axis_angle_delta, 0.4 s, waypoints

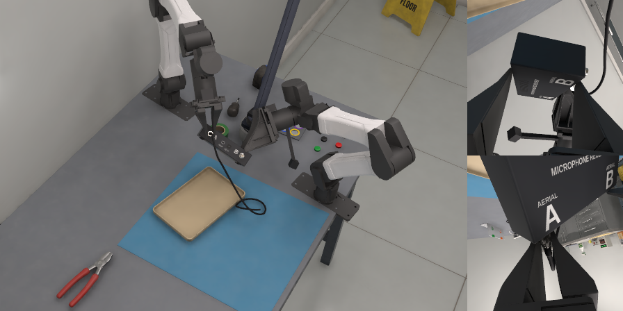R 258 24 219, 44 58 -69, -75 66 7, 14. L 182 92 148, 82 -54 -20, 50 49 72, 74. Camera 1170 733 1395, -56 -38 -74, -62 79 6

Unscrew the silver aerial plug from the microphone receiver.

right position: 0.0 0.0 -0.1; rotation: 0.51 0.47 0.72 39.3; gripper: 1.0
left position: 0.0 0.1 -0.1; rotation: 0.98 -0.21 0.03 0.5; gripper: 6.9
